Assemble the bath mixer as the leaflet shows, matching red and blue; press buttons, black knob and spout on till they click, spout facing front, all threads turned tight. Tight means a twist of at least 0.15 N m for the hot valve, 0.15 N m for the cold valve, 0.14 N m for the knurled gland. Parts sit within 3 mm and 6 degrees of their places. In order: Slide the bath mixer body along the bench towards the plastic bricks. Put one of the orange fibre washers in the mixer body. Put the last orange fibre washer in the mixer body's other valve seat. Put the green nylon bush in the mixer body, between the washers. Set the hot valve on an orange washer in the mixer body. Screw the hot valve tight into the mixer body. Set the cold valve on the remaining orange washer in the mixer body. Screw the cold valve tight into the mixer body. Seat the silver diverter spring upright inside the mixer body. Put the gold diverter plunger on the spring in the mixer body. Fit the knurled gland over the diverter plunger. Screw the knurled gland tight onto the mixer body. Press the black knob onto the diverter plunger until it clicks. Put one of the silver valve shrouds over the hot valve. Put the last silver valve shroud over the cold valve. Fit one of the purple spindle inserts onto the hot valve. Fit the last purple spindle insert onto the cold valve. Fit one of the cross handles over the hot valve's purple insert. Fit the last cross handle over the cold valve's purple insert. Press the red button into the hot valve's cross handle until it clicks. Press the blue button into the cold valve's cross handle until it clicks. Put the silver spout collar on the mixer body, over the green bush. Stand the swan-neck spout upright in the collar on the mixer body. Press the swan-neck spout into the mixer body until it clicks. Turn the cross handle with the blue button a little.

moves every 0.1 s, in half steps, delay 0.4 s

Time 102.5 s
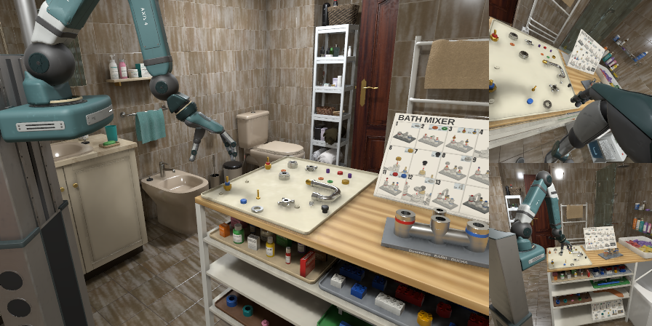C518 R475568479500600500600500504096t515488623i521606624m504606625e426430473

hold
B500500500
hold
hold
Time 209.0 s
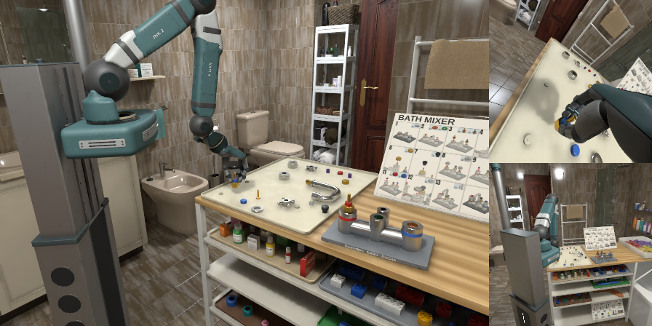C518 R490601517500600500590500543013t515531624i523557625m506561626e470460505

R564484400500530500500
R564484402498528498500
R564484400498526498500
R566484400498526500500
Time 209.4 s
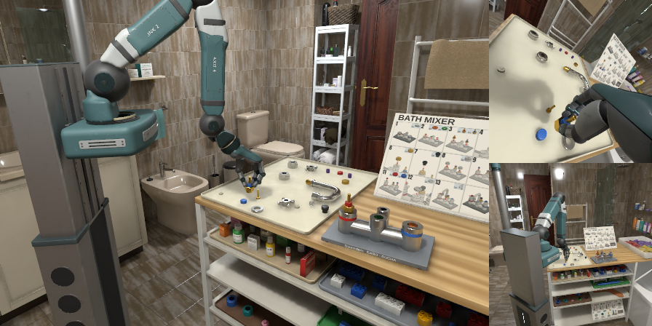C518 R503597498500600500598500521012t515532624i523557625m507561626e473457490

R566482400500526500500
R564482402500524500500
R564484402498520500500
R566484404498518500500
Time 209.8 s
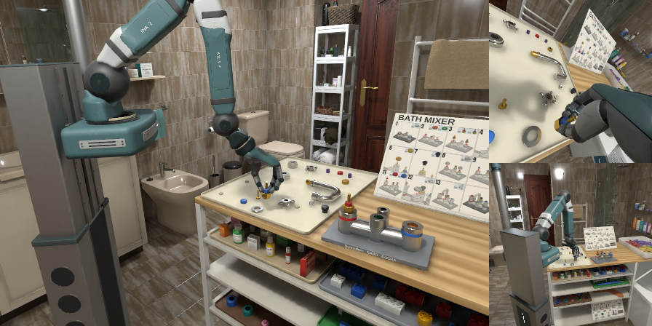C518 R516594479500600500600500501012t515532624i523557625m507561626e473455476

R571484409498518498500
R577484413500516498500
R582486422500512500500
R589486430498508500500
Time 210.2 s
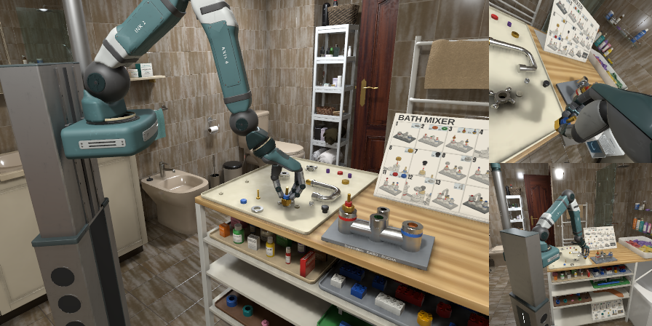C518 R529591459499600500599501485012t515532624i523557625m507561626e472455465

R596488441498506498500t501511497i500495499m499491496
R601490450
R604490460
R608490468
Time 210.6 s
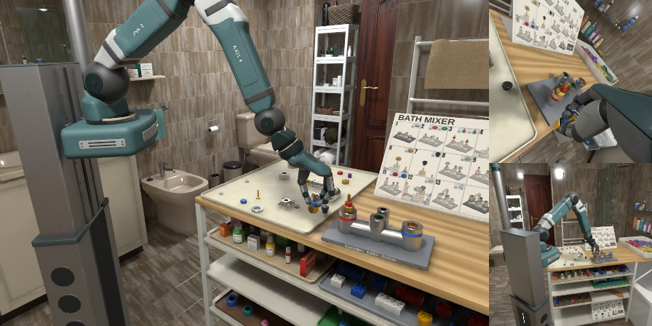C518 R546588443499600501597501475010t515533624i523557625m507560625e474458458

R609492477
R610494483500498498500
R610494485
R610496487500498498500
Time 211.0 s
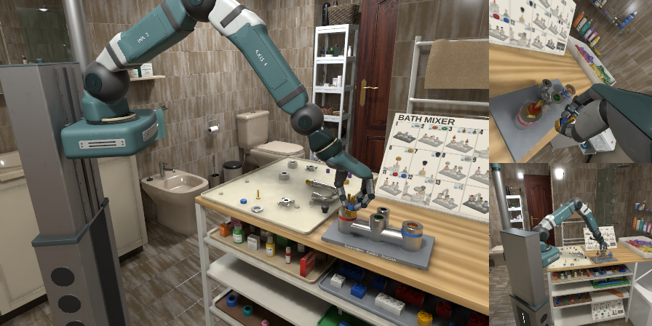C518 R567586433499600500596501473010t515532624i524556625m506559625e480467454

R587504491
R553518495
R522520498498498498500
hold
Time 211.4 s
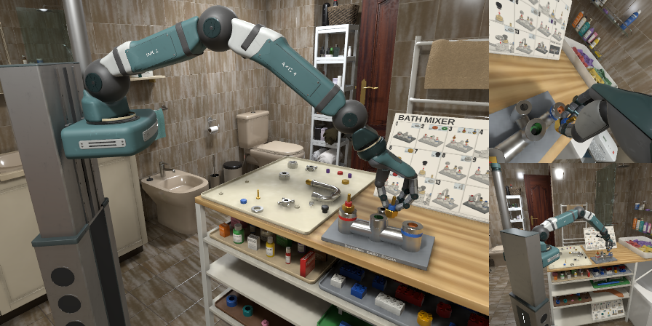C518 R590585429499600500596501474010t515532624i524556625m506559625e487484452

R502502502
hold
hold
hold
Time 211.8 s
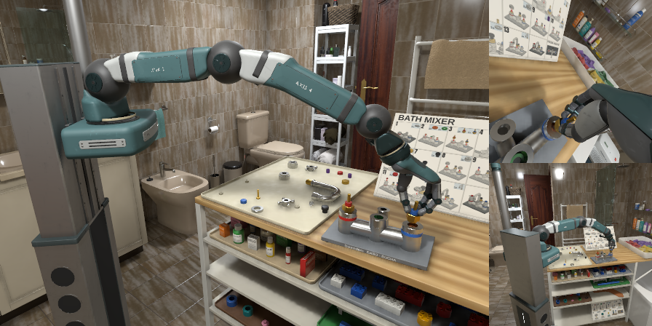C518 R599588427499600500597501475010t515532624i524556625m506559625e491502452

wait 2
R500502500498500498500
R500504502498498496500
R502506502497498494500
R502508502497498494500
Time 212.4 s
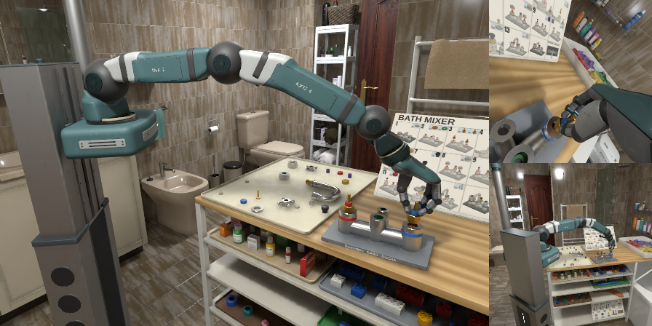C518 R599588427500600500597500475010t515532624i524556625m506559625e491502452

R500512500
R498514500
hold
Rt500514496i499499499m500494498
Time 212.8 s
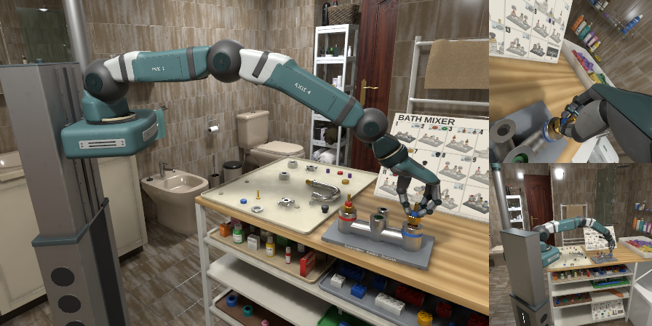C518 R600589428503600498597496476010t515532624i524556625m506559625e491502452

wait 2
R502504500t500507499i500499500m500497499
Rt500499500i500499500m500499500
Rt500498500i500502500m500502500
Rt500496499i500504500m500504499
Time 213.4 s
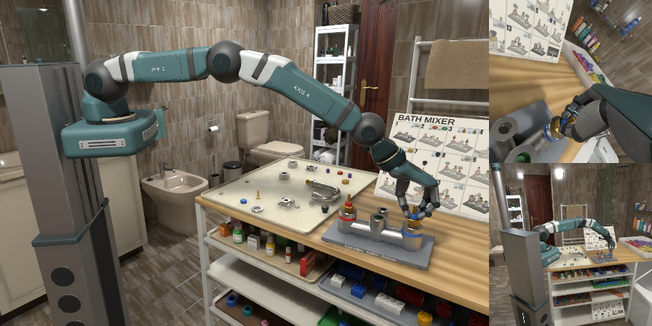C518 R600591428504600498597495476010t515532624i523556625m507558625e491502452

Rt500491500i501515501m500512500
Rt500477499i501529500m500525500
Rt500475500i500530500m500526501
Rt500484500i500519500m500517501
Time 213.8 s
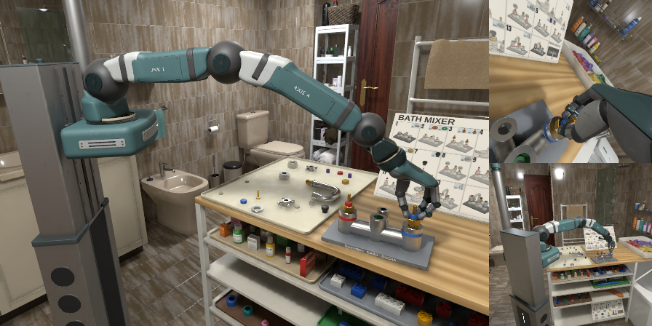C518 R600591428504600498597495476013t515529625i523556624m507559625e491502452

Rt500494500m500507500
Ri500501500
Rt500501500
R500498500
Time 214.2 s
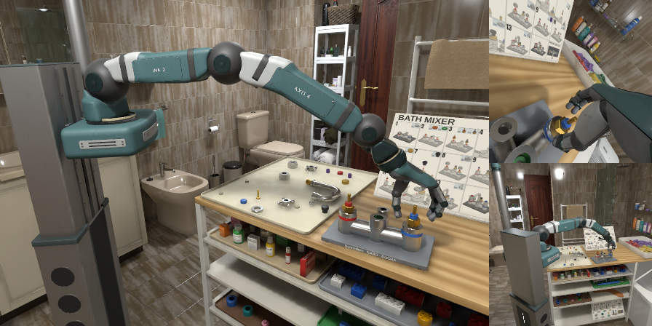C518 R600591428504600498597495476062t515507624i524585625m507584625e491503452

hold
hold
hold
hold
R500502498500500502500
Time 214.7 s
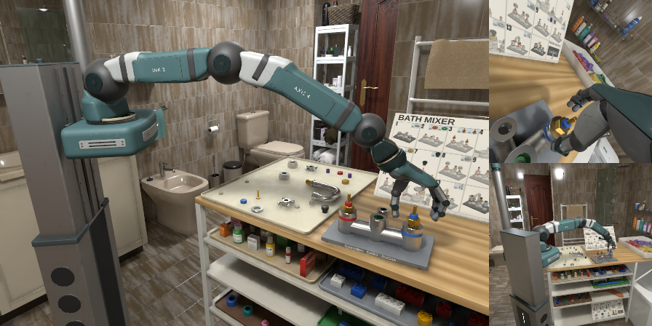C518 R600591428504600498597495476067t515505624i524588625m507588625e491503452

R498506498501500508500
R498510498503502508500
R498510498
R498508500
R500506500
R498506500502502500500
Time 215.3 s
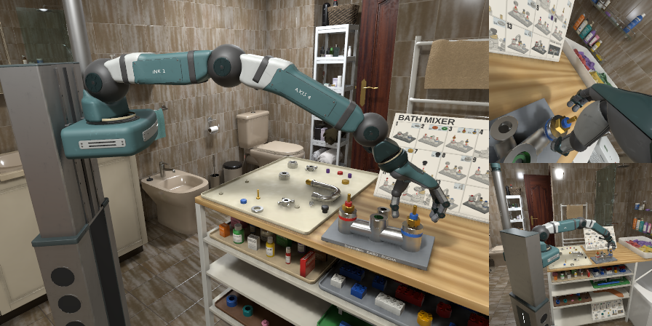C518 R600592428501600498597499476067t515506625i524588625m507588625e492504452

R492504497
R488500495
R486498495500502500500
R486500497
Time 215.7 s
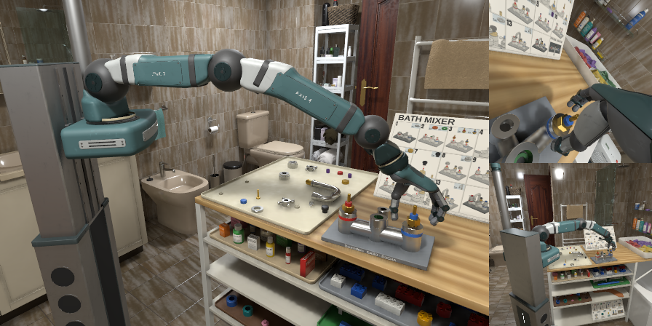C518 R599594427500600499597500475067t515506625i524588625m507588625e492507452

R486500497
R490500497
hold
hold
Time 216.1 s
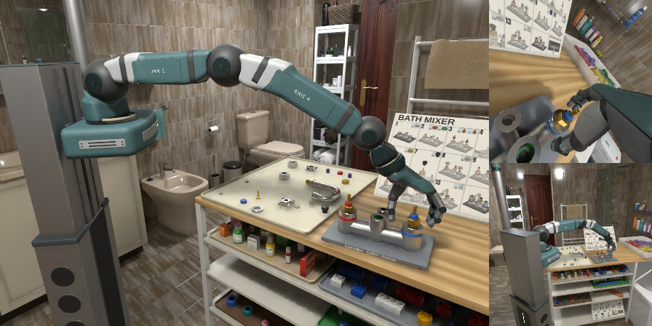C518 R597594427500600500596500474067t515506625i524588625m507588625e491504452

hold
Rm497507500
Rm498507500
Rm498507500
Rm500507500
Rm500507499
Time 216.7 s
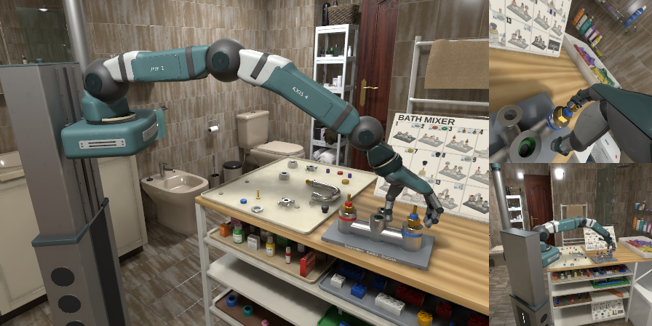C518 R596594426500600500596500474067t515506625i524588625m507588625e491501451

Rm500508499
Rm500508499
Rm500507499
Rm500507499
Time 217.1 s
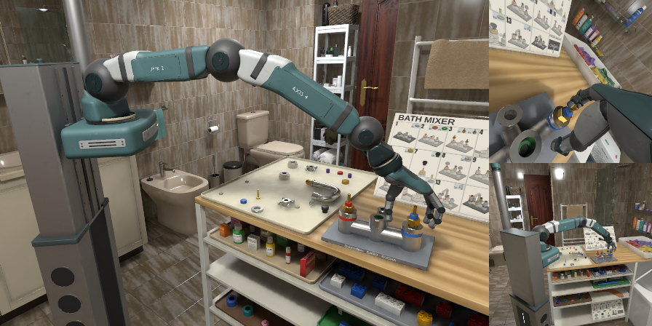C518 R596594426500600500596500474072t515506625i524588625m504596625e491501451

Rm500507498
Rm500507498
Rm500507498
R496500498m500507498
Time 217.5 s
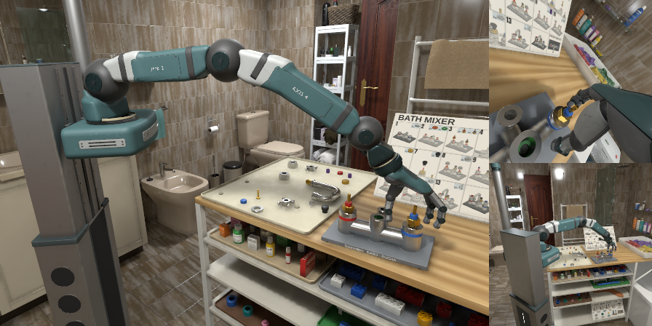C518 R596594426500600500596500474076t515506625i524588625m505606624e491501451

R481500488500502500500m500507497
R464498480500504500500m500507497
R457496486500504500500m500507497
R456498500m500507497
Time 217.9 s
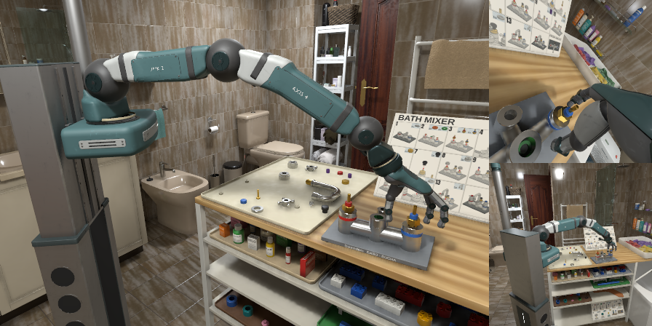C518 R596594426500600500596500474081t515506625i524588625m504615622e491501451

R464500517m500507497
R475502532500498500500m500507497
R494500540500494500500m500507496
R512500541500492502500m500506497
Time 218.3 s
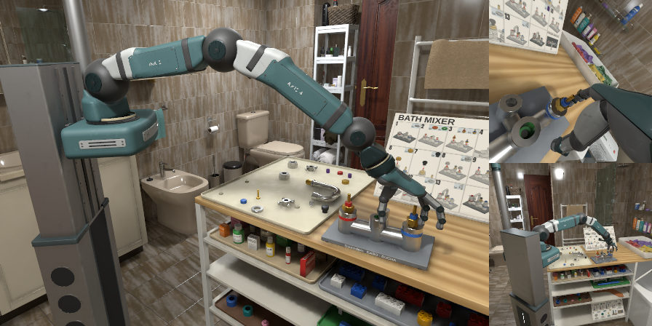C518 R590594423500600500596500472086t515506625i524589625m504624619e489494450

R531500531500494502500m500505497
R540502518500496500500i501503500
R542502498m500503499
R536502481500502500500m500502499
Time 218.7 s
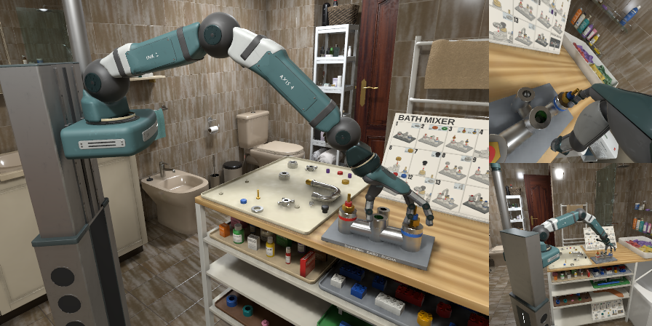C518 R584594428501600500596499472088t515506625i522586625m504632615e488487451

R521500466500504500500m500502499
R504500458500506500500i499504500m500502499
R484500460500506500500
R469500471500506500500i499498500m500502499
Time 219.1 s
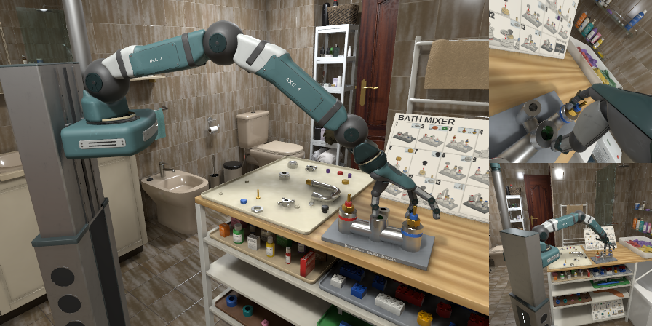C518 R590594432500600500597500476089t515506625i523582625m504638612e490493453

R463498490i500498500m500502499
R463498508500500500500i501499500
R473500526500496500500i501500500m500502499
R486500537500494500500i502500500m500502499
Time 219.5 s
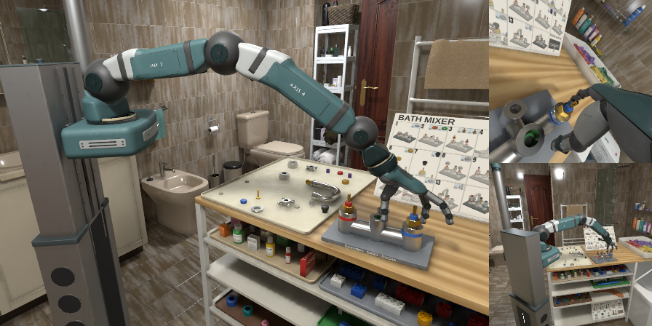C518 R592594425500600500596500473095t515506625i524591625m504640611e490496451

R506500541500494500500i503500500
R524500543500492500500i503501500m500502499
R539500532m500502499
R547502513m500502499
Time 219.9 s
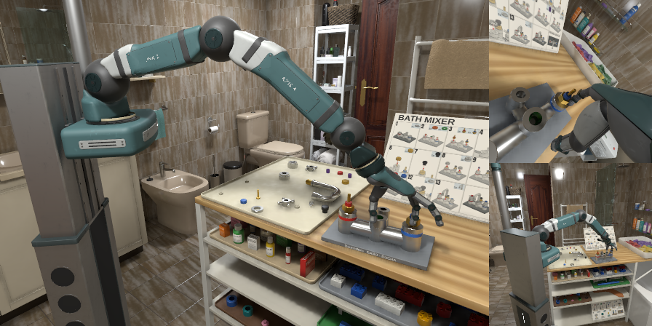C518 R585594425500600500596500471096t515506625i522592625m504643610e488489450

R542500484500500500500m500502499
R527500467500502500500m500502499
R508498463500504500500i500502500m500502498
R492500463500506500500m500503498
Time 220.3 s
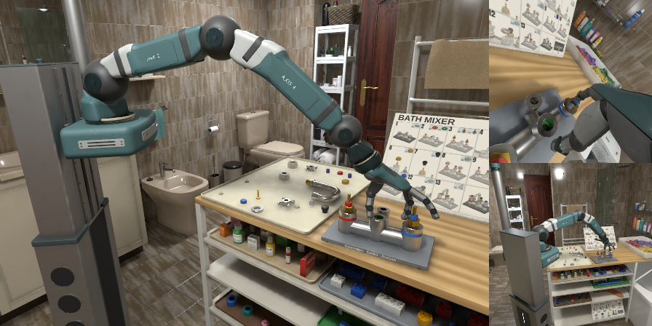C518 R587594432500600500597500475093t515506624i522582625m504645608e489490453

R476498474i501499500
R465500487500504500500m500502498
R463500506500500500500m500503497
R470500521
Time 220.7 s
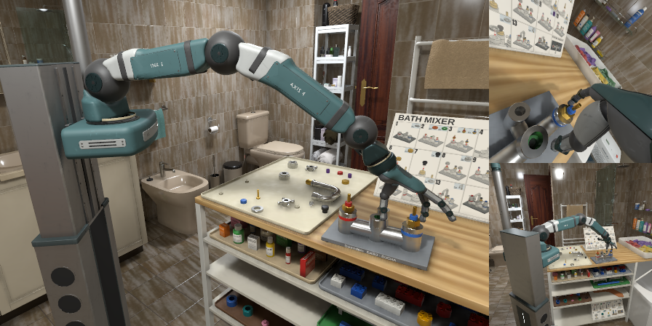C518 R593594427500600500597500474096t515506625i524592625m504648607e490497452

R483500532500496500500i501498501
R498500542500494500500
R518500544500492500500i503499500
R534500544500492502500
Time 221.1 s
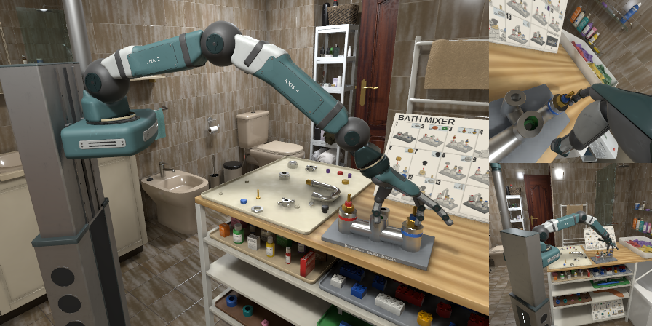C518 R587594424500600500596500471096t515506624i524594625m504651604e489491450

R548500527
R550502503
R535502473498500500500
R514500461500504498500
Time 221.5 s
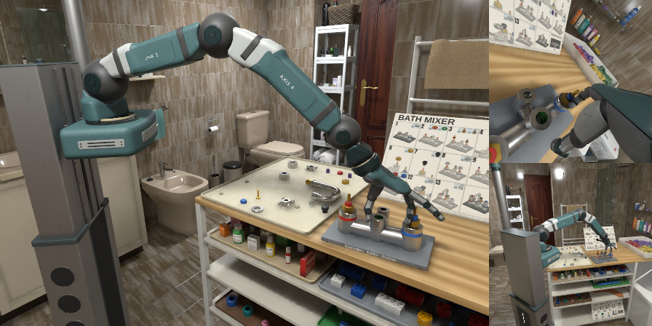C518 R585594428500600501596500473096t515505625i520585625m504653602e488488452

R494498463500506498500i500501500
R481498470500506500500
R468500483
R460500498
